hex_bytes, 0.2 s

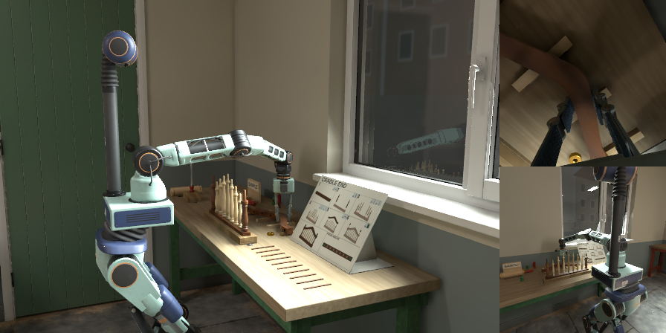R 156 554 2101, 0 100 -1, 100 0 -1, 35. Base. Camera 592, 0 15 99, 100 0 0

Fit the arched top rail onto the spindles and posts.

8007FD7357E281D7FFFFF800800800
